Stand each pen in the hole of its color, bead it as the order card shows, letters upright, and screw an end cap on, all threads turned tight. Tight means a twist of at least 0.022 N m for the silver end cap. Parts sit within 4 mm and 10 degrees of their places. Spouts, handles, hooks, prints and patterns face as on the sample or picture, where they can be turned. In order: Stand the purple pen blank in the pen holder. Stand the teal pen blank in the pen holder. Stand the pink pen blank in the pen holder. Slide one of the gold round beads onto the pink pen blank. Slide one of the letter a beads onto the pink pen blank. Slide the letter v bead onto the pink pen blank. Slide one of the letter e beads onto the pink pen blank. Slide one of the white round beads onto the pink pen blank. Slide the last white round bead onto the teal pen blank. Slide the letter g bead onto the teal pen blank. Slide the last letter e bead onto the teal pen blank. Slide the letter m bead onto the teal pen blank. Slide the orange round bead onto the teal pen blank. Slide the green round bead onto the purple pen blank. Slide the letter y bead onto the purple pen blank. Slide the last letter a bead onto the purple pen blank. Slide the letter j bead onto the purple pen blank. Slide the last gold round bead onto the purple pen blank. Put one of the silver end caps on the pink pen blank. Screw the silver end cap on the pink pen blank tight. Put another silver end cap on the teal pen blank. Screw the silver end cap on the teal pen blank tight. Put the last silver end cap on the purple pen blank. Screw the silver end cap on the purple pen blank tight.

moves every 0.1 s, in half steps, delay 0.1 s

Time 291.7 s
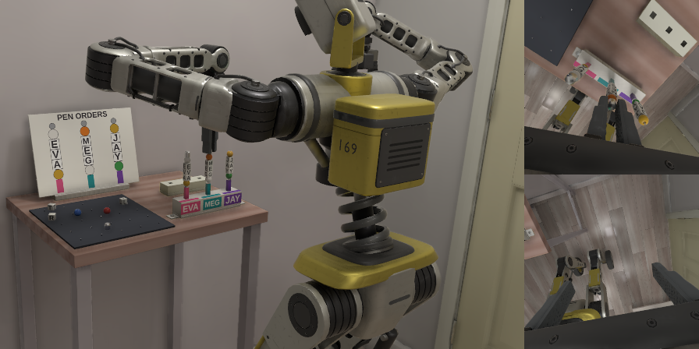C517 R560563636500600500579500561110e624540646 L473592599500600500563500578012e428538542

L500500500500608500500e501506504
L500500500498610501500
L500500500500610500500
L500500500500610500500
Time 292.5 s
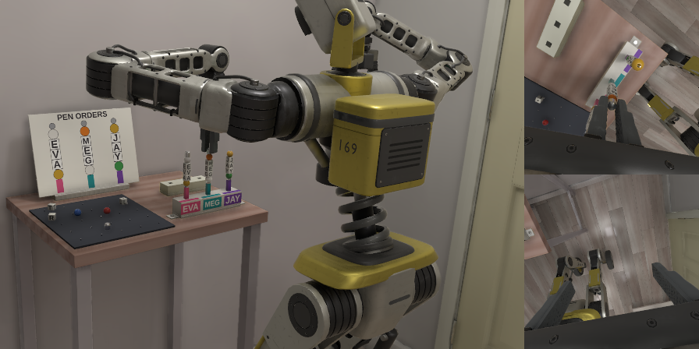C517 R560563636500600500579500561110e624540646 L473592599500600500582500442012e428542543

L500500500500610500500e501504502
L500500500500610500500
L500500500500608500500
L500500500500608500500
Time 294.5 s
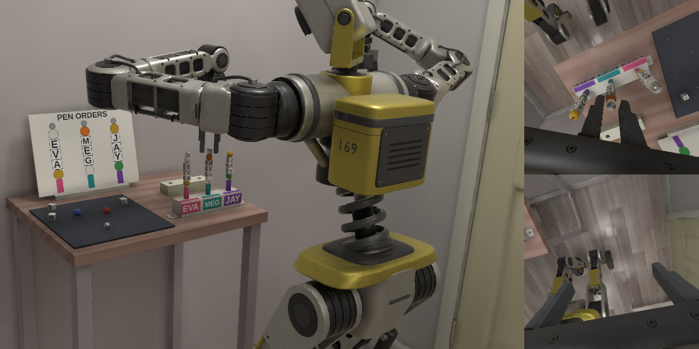C517 R560562636500600500579500561110e624540646 L472592599500600500401500486021e427547543

L500500500500392500500
L500500500500392500500e499490496
L500500500500390500500
L500498500500390500500
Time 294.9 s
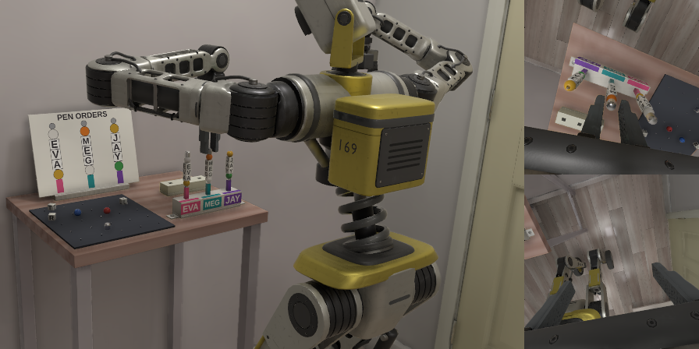C517 R560563636500600500579500561110e624540646 L473592599500600500450500414021e428545543

L500500500500392500500
L500500500500392500500e503490501
L500500500500390500500
L500500500500390500500
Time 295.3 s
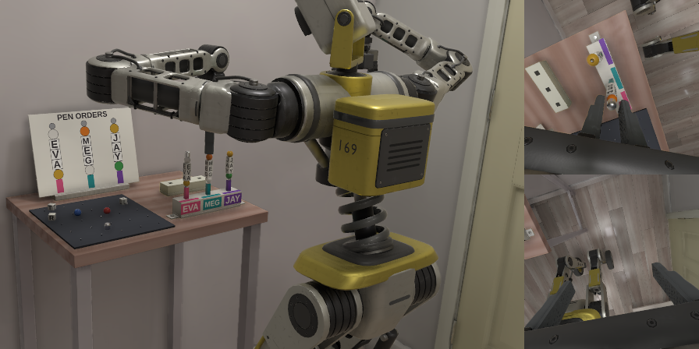C517 R560563636500600500579500561110e624540646 L473592599500600500517500402021e428544543

L500500500500392500500
L500500500500392500500e502486499
L500500500500390500500
L500500500500390500500
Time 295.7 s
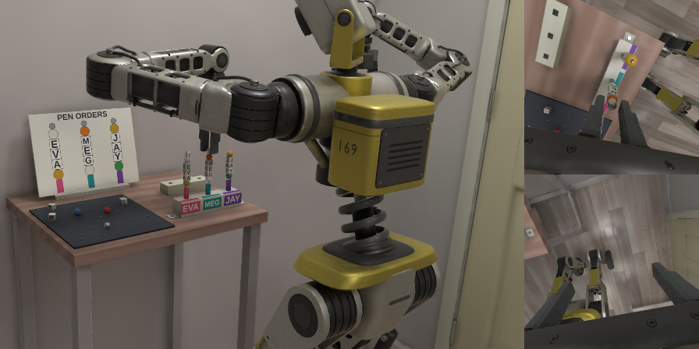C517 R560562636500600500579500561110e624540646 L473592599500600500583500444021e428542543

L500500500500392500500
L500500500500392500500e502486499
L502500499500392500500
L502500499500392500500
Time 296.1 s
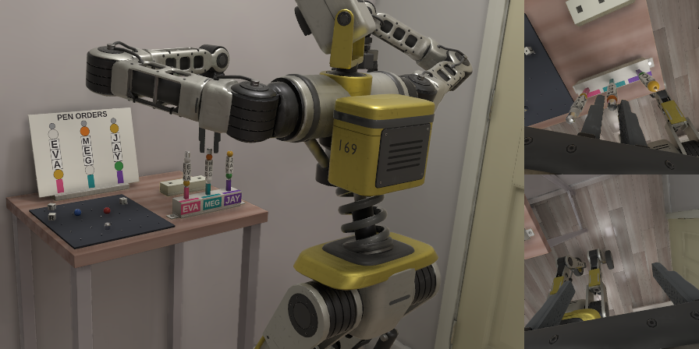C517 R560562636500600500579500561110e624540646 L473592599500600500598500521021e428540542

L500500500500390500500
L498500501502390499500
L500500500502392499500e501486496
L500500500500392500500
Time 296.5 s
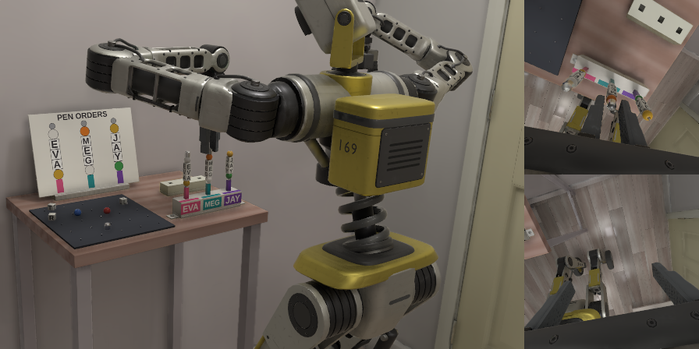C517 R560563636500600500579500561110e624540646 L473592599500600500553500585021e428539542

L500500500500390500500
L500500500500398500500
L500500500499436498500
L500500500499476498500
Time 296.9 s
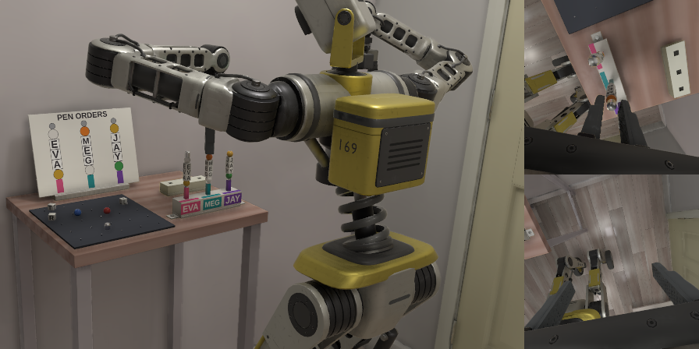C517 R560563636500600500579500561110e624540646 L473592599500600500481500598021e428536542

L500500500500496500500
L500500500500500500488
hold
hold
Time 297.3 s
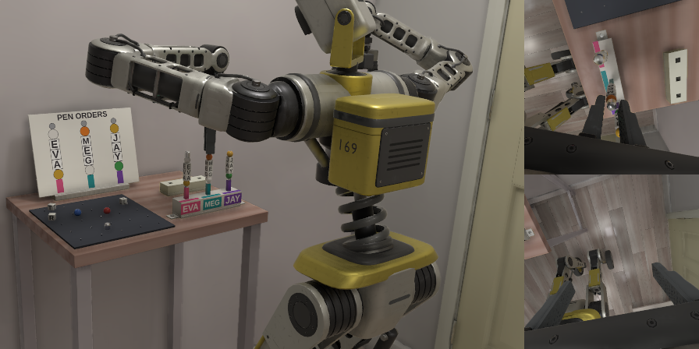C517 R560563636500600500579500561110e624540646 L473592599500600500477500597012e428536542

hold
hold
L500500500500500500497
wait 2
L500500500500546500500e499498498
L500500500500590500500
L500500500500608500500
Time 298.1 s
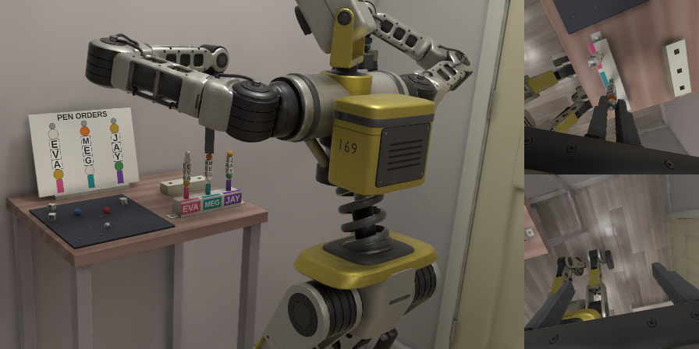C517 R560563636500600500579500561110e624540646 L473592599500600500499500600012e428536542

L500500500500608500500
L500500500500608500500e498510501
L500500500500608500500
L500500500500610500500
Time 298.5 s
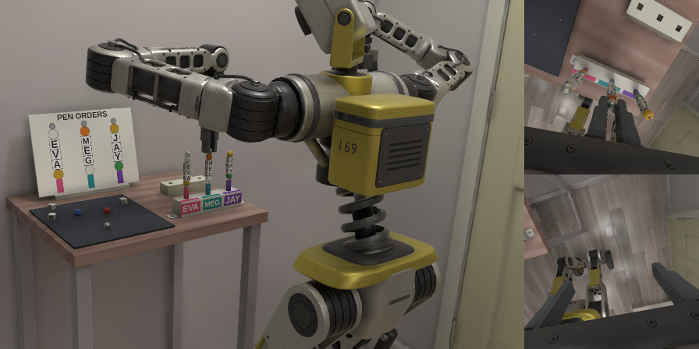C517 R560563636500600500579500561110e624540646 L473592599500600500571500571012e428539542

L500500500500610500500e501504502
L500500500500608500500
L502500499500608500500
L500500500500610500500
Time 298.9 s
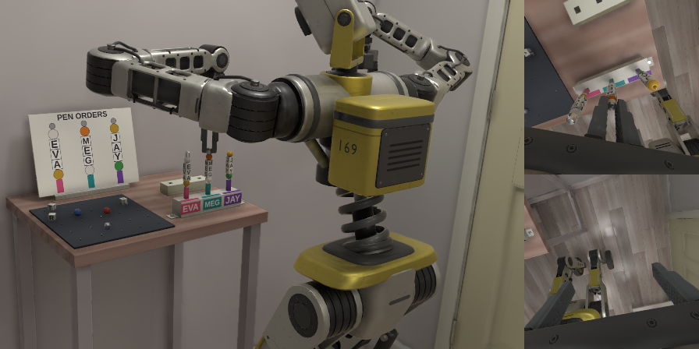C517 R560563636500600500579500561110e624540646 L473592599500600500600500499012e428540542

L500500500500610500500
L500500500500608500500e501502502
L500500500500608500500
L500500500500610500500
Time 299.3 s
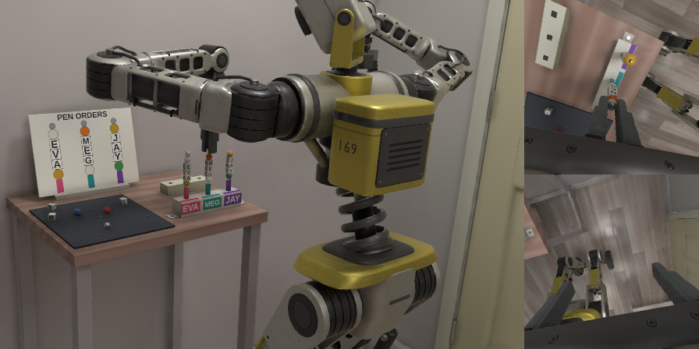C517 R560562636500600500579500561110e624540646 L473592599500600500569500427012e428542543

L500500500500610500500
L500500500500608500500
L500500500500608500500e501506502
L500500500500608500500
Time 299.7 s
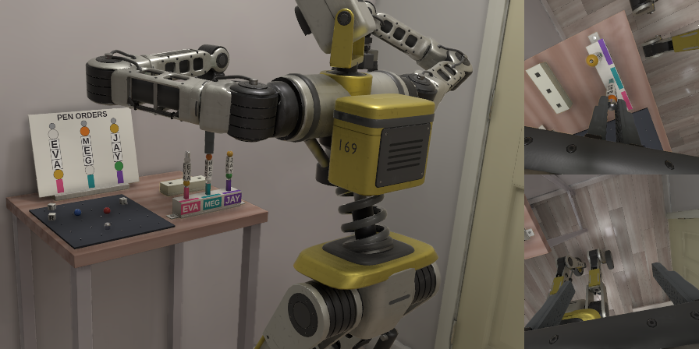C517 R560563636500600500579500561110e624540646 L473592599500600500495500400012e428545543

L500500500500610500500
L500500500500610500500e500500500
L500500500500608500500
L500500500501608502500
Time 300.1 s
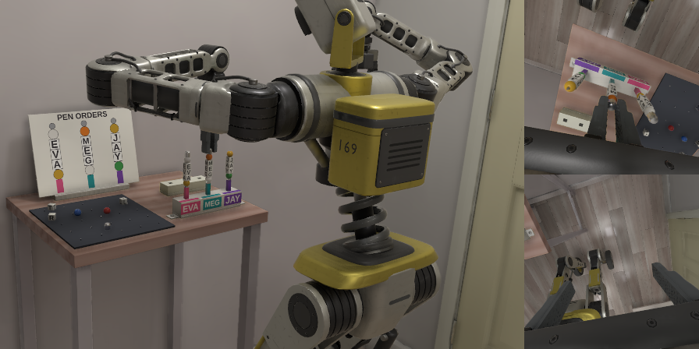C517 R560562636500600500579500561110e624540646 L473592599500600500425500434012e428546543

L500500500500610500500
L500500500500610500500
L500500500500602500500
L500500500500566500500
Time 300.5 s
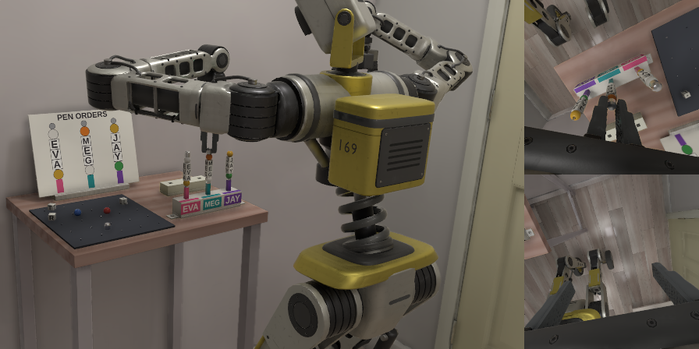C517 R560563636500600500579500561110e624540646 L473592599500600500400500507012e428547544

hold
L500500500500504500500
hold
hold
L500500500500492500500
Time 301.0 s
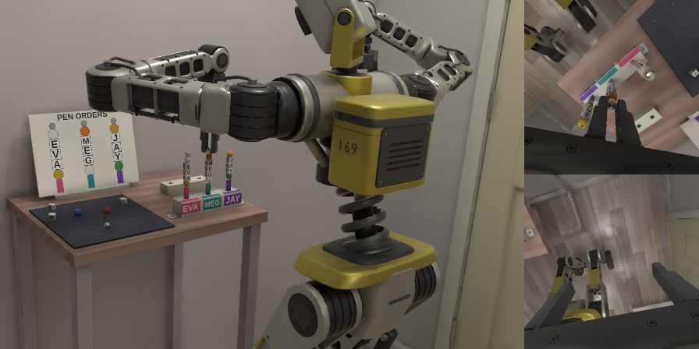C517 R560563636500600500579500561110e624540646 L473592599500600500404500527012e428548544

L500500500500484500513e499492498
L500500500500488500500
hold
L500500500500498500500
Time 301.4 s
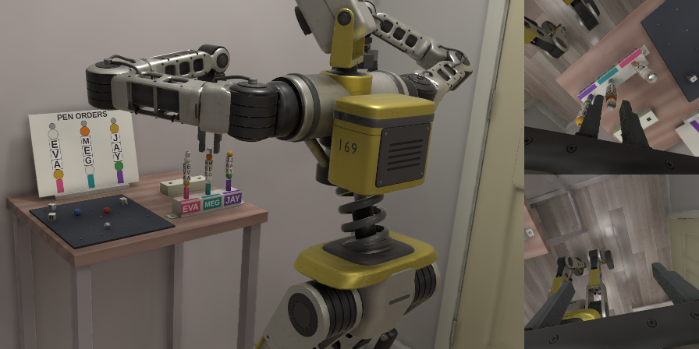C517 R560562636500600500579500561110e624540646 L473592599500600500402500520025e428547544

hold
hold
L499496498
L497476497
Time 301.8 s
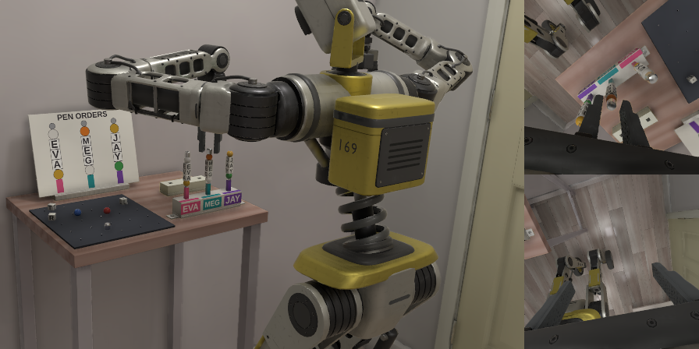C517 R560563636500600500579500561110e624540646 L473592599500600500402500519025e428547544

L491456492500494500500
L480456483500464500500
L468472473500428500500
L457490466500406500500e485488448
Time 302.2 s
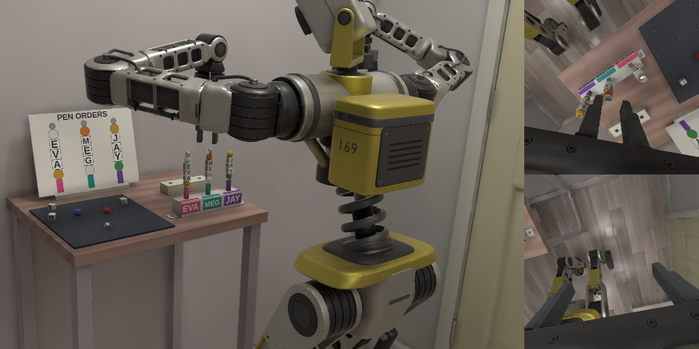C517 R560563636500600500579500561110e624540646 L471585597500600500400500508025e427544541

L452504461500398500500e484494438
L451512459500396500500e485502435
L453516459500396500500e488508437
L453522460500396500500e490510438
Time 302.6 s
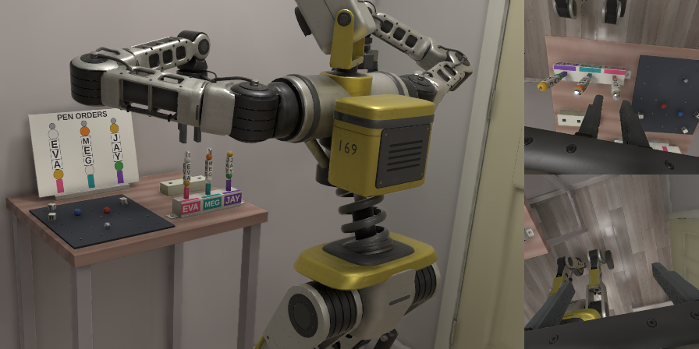C517 R560563636500600500579500561110e624540646 L461585589500600500420500440025e424543529

L456526462500396500500e495508441
L457530464500396500500
L457532466499396498500
L457536466499396498500
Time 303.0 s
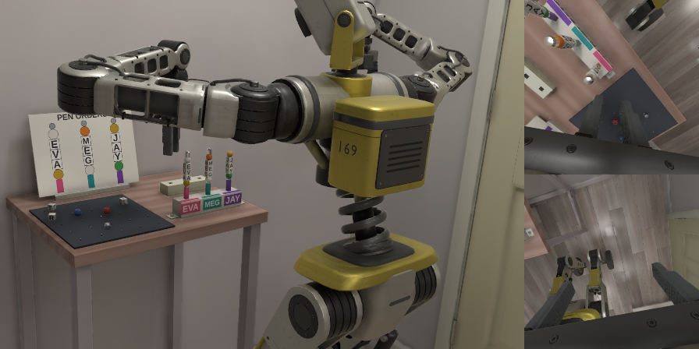C517 R560563636500600500579500561110e624541646 L451590581500600500485500401025e422545515

L459540465498396501500
L459540465498396501500e505510450
L457540466500394500500e507510451
L457540466500394500500e509512451
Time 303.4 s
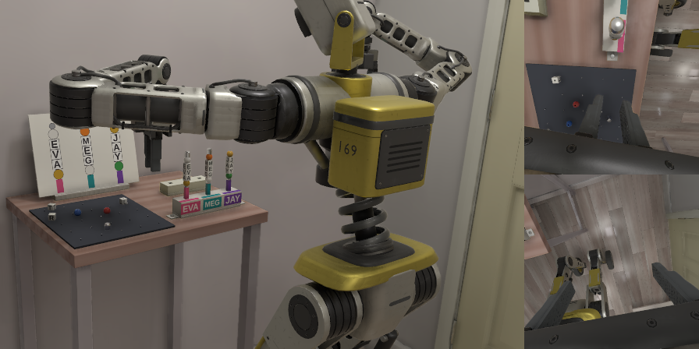C517 R560562636500600500579500561110e624540646 L442598573500600500558499418025e423549504

L459540465500396500500e510510455
L459538465500396500500
L459538465500396500500
L459540465498396501500
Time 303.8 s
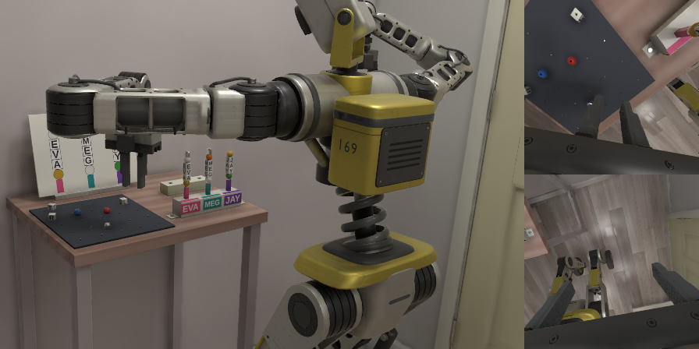C517 R560562636500600500579500561110e624540646 L433607566501600500598499483025e425551494

L460540467498396501500
L464542472500398500500
L469540476501406502500
L480532483501432502500
